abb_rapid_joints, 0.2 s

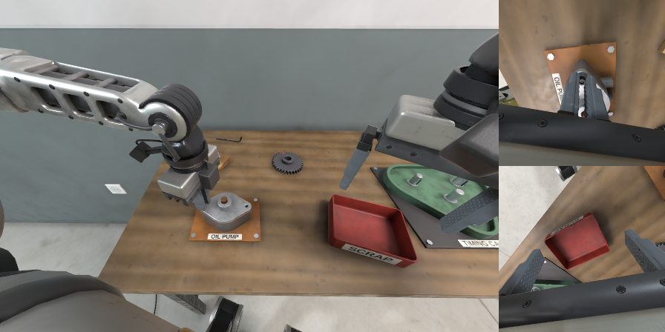R joints 120 40 -92 124 -61 92 -81, 308 -115 1017, 0 1 -100, 26 97 1, 110. L joints 112 58 -111 139 -83 81 166, 291 192 890, 0 0 -100, 100 -4 0, 9. Torso joints 332. Base. Head 19 44. Camera 118 26 1209, 68 23 -70, 32 -95 0
T_ROB_R: MoveAbsJ [119.9,40.3,-91.6,123.7,-61.2,91.8,-81.5], vmax, fine, tool0;
T_ROB_R: g_MoveTo 110.0;
T_ROB_L: MoveAbsJ [112.1,58.4,-110.5,138.9,-83.4,80.5,165.7], vmax, fine, tool0;
T_ROB_L: g_MoveTo 8.6;
Set_torso [332.2];
Set_base [0.0,0.0,0.0];
Set_head [18.7,44.1];

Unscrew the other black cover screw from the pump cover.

T_ROB_L: MoveAbsJ [110.8,58.6,-109.2,138.9,-83.7,81.2,147.3], vmax, fine, tool0;
T_ROB_L: g_MoveTo 18.6;
Set_base [0.0,0.1,0.0];
